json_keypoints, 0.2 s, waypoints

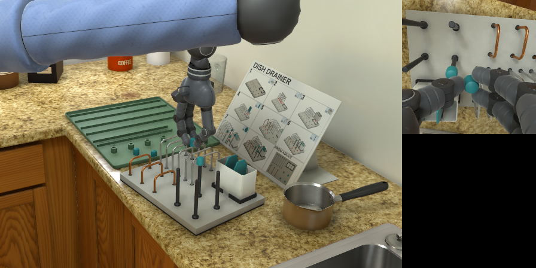R 601 -403 191, 1 5 -100, 22 97 5, 7, tips 0 -16 176, 15 13 178, -15 14 178. Base. Camera -488 -1189 839, 74 52 -43, 59 -81 4
{"arm": {"points": [599.7, -409.0, 311.0, 598.0, -416.6, 190.5, 604.1, -390.2, 191.8], "thumb": [0.0, -16.1, 176.2], "index": [15.2, 12.8, 178.3], "middle": [-15.2, 14.3, 178.2]}, "base": [0.0, 0.0, 0.000]}

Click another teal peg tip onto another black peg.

{"arm": {"points": [591.6, -459.1, 321.4, 590.1, -464.0, 201.1, 594.7, -444.6, 201.9], "thumb": [0.0, -8.5, 173.4], "index": [15.2, 7.8, 176.6], "middle": [-15.2, 8.5, 175.9]}}
